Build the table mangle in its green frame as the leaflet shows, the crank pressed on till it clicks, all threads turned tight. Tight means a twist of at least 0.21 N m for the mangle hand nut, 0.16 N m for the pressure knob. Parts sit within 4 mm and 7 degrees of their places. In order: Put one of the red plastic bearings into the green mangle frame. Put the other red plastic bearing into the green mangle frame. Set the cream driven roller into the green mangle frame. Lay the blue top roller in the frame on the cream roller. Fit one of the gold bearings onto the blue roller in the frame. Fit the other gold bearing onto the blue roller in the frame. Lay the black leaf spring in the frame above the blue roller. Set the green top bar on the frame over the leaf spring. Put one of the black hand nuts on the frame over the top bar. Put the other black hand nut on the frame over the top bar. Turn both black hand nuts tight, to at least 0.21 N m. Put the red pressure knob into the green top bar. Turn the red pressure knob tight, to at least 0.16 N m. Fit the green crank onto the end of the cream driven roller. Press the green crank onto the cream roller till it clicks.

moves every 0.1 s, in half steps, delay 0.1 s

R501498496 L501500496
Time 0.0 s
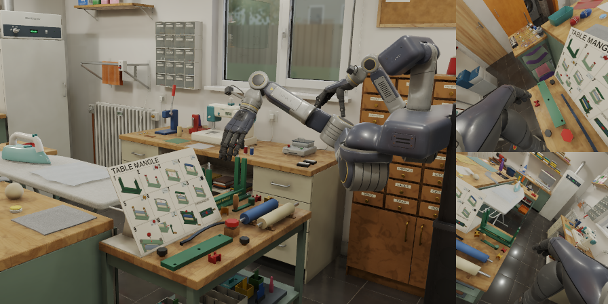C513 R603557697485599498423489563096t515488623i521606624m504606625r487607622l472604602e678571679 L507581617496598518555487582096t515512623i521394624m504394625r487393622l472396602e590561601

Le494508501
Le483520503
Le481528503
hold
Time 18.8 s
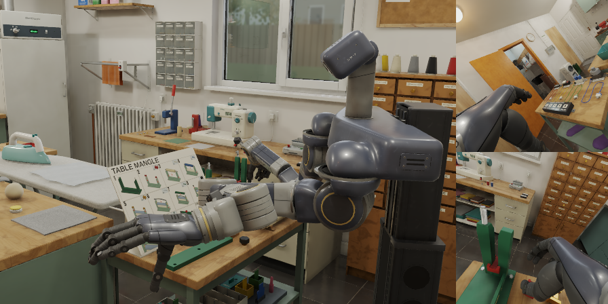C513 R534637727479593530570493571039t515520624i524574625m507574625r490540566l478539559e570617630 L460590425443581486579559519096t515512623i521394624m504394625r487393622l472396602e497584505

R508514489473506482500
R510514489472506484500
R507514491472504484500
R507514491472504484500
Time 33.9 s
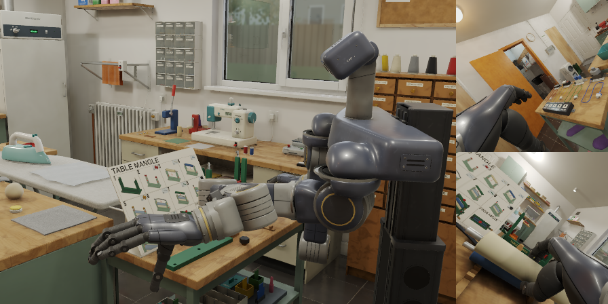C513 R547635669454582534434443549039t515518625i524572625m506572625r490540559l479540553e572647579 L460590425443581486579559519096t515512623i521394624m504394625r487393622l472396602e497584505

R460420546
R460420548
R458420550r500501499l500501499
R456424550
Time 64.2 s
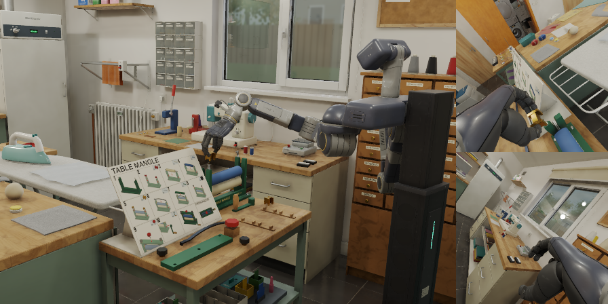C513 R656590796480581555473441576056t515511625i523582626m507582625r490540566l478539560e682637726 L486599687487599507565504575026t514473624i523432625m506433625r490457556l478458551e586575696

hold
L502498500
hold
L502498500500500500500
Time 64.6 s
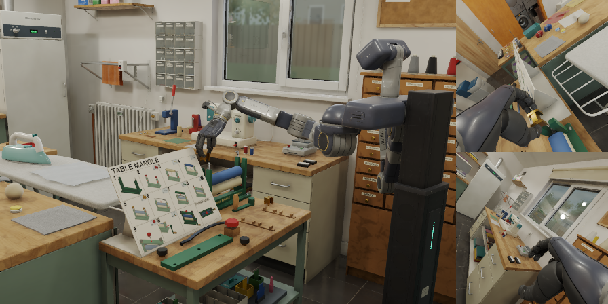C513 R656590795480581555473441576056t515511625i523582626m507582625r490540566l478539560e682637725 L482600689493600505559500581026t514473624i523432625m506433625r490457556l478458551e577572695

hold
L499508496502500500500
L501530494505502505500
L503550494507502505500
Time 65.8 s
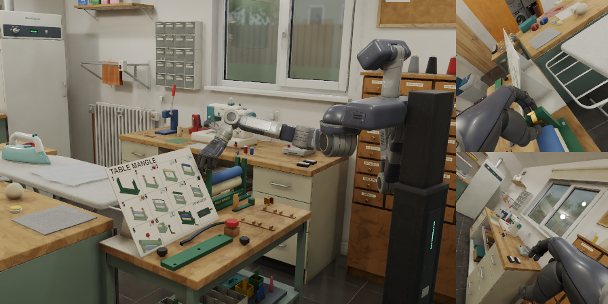C513 R656590796480581555473441576056t515511625i523582626m507582625r490540566l478539560e682637726 L483621690490599508560499580026t514474624i523432625m506433625r490457556l478458551e581584695

hold
Lt500492498i500503499m500504499
Lt500498500i500501500m500501500
Lt500501500i500499500m500499500
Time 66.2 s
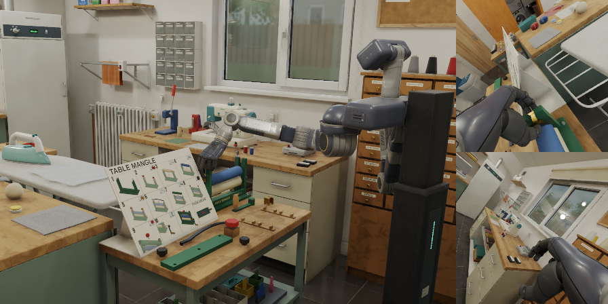C513 R656590796480581555473441576056t515511625i523582626m507582625r490540566l478539560e682637726 L483622690490599509560499580026t514474624i523432625m506433625r490457556l478458551e581584695

Lt500502500i500498500m500498500
L500500498t500504500i500497500m500497500
Lt500503500i500497500
Li500499500m500498500
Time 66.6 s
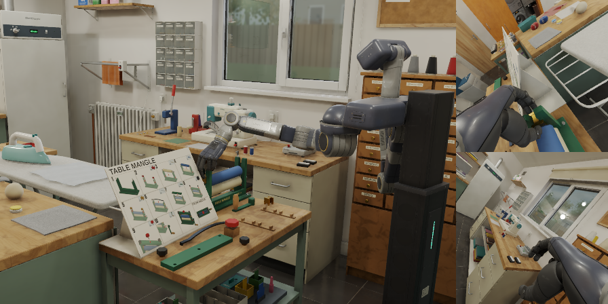C513 R656590796480581555473441576056t515511625i523582626m507582625r490540566l478539560e682637726 L483622690490599509560499580030t514476624i523430625m506431625r490457556l478458551e581584695

Lt500502500
L500496498i500501500
L501482496
L501462496r500501502l500501501
L503444494i500499500m500499500r500503504l501503503
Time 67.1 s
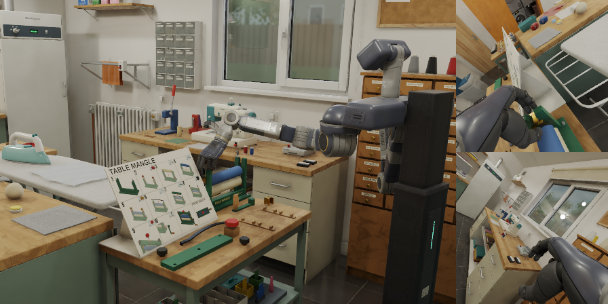C513 R656590796480581555473441576056t515511625i523582626m507582625r490540566l478539560e682637726 L483620690490599509560499580034t514478624i523429625m506429625r490457556l478458551e581584695

L503434494t501500500r500501505l500501504e493460503
L503432494r500501503l500501503
L503440496r500499504l501501506
L501466496
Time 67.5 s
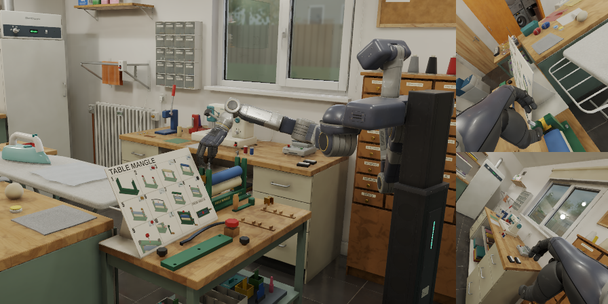C513 R656590796480581555473441576056t515511625i523582626m507582625r490540566l478539560e682637726 L483607689490599509560499580035t515478624i523428625m506428625r490459560l478460554e580576695

L501488496r500499503
Lr500500502
L500500498
Lr500501501
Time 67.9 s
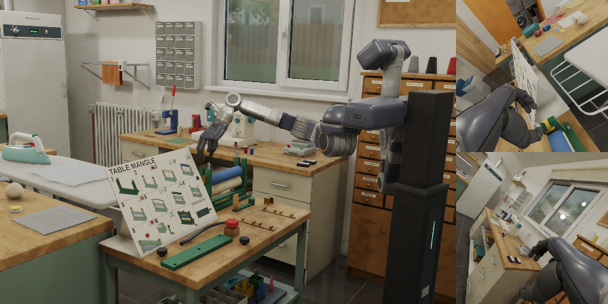C513 R656590796480581555473441576056t515511625i523582626m507582625r490540566l478539560e682637726 L483602689490599509560499580035t515478624i523428625m506428625r490458564l479461559e580574695

hold
Lr500501501
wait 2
L526488502508502513500t500502500i500498500m501498500
L553476508516504525500
L571470513520504527500e604516506
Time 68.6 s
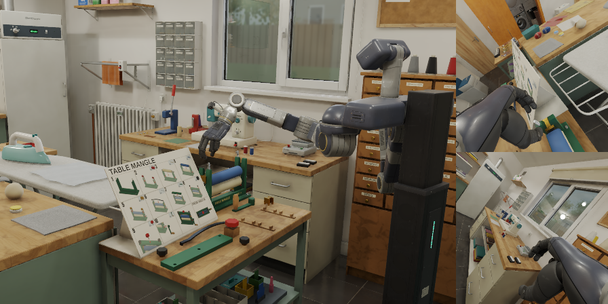C513 R655590796481581555473441576056t515511625i523582626m507582625r490540566l478539560e682637726 L486601690484598513561500580037t515479624i523427625m506427625r490459566l479461559e583575696

L577478514520504527500e608522497
L582502517517506523500e605538486
L586528520512506516500e605552474
L586546521505506507500
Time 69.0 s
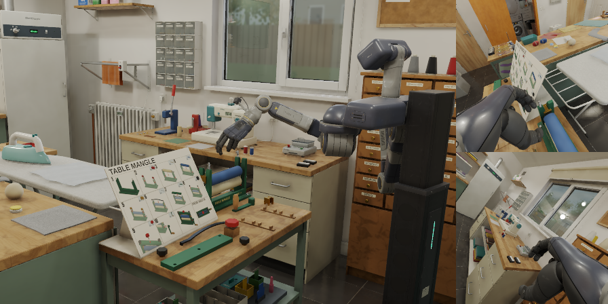C513 R656590796480581555473441576056t515511625i523582626m507582625r490540566l478539560e682637726 L503599694467591527564501577039t515480624i523426625m507426625r490459566l479461559e607581695

L582554521502504502500
L576562518500504498500
L574564518499506496500e563542457
L572566517497506495500e558536454
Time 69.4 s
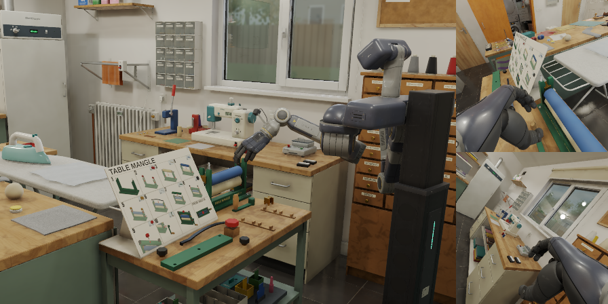C513 R656590796480581555473441576056t515511625i523582626m507582625r490540566l478539560e681637725 L521611700466590529567501575039t515480624i523426625m507426625r490459566l479461559e625593687

L572566517497506495500e552538451
L572566517497506495500e546536449
L572566517497506495500e540532450
L572566519497504495500e534530451
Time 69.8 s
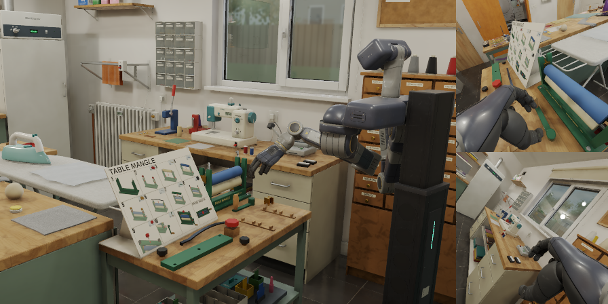C513 R656590796480581555473441576056t515511625i523582626m507582625r490540566l478539560e681637726 L537626704470591528570501571039t515480624i523426625m507426625r490459566l479461559e638602676

L570564519497504495500e530528452
L560556515497506495500e525520459
L547544511
L527524506
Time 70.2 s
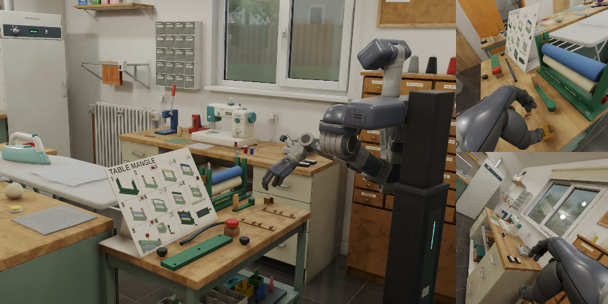C513 R656590796480581555473441576056t515511625i523582626m507582625r490540566l478539560e681637726 L551639708473592527573501569039t515480624i523426625m507426625r490459566l479461559e644608665

hold
L500500498
hold
hold
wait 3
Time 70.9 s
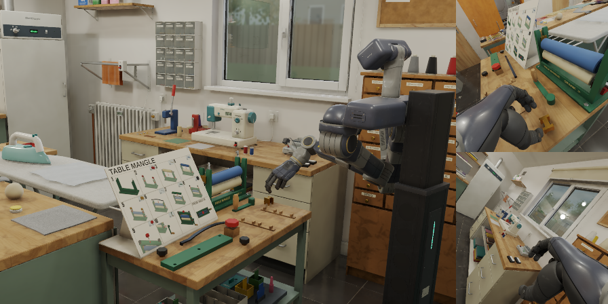C513 R656590796480581555473441576056t515511625i523582626m507582625r490540566l478539560e681637726 L553641709474593527573501569039t515480624i523426625m507426625r490459566l479461559e646609663

hold
L493524507500500498500
L484548514
L481554515
L486546512e485512506
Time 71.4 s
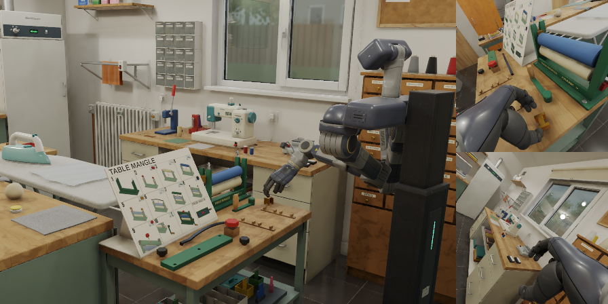C513 R656590796480581555473441576056t515511625i523582626m507582625r490540566l478539560e681637726 L551648711474593527573500569039t515480624i523426625m507426625r490459566l479461559e643611664

L493526505
L498508500
hold
hold
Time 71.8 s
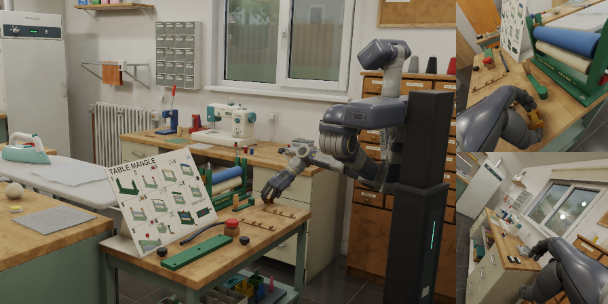C513 R656590796480581555473441576056t515511625i523582626m507582625r490540566l478539560e681637726 L550653713474593527573500569039t515480624i523426625m507426625r490459566l479461559e641613664

Lt500496500i500503500m500505500
Lt500495500i500504500
Lm500505500
Lt500496500i500504500m500505500
Lt500496500i500504500
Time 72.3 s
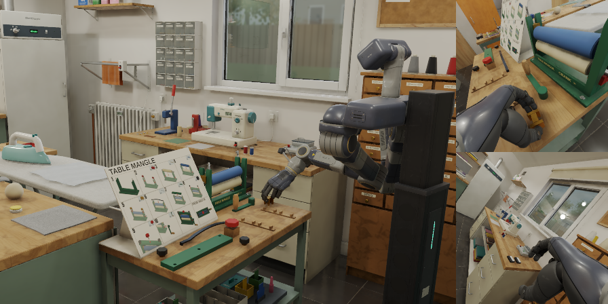C513 R656590796480581555473441576056t515511625i523582626m507582625r490540566l478539560e681637726 L550653713474593527573500569031t515476624i523430625m507431625r490459566l479461559e641613665

Lt501500500i500499500m500501499
Lt501495499i500501500m499502499r500500499
Lt501490497i500503499m499505498r500500497l500500498
L498494498t500488497i500505499m499506498l501500497
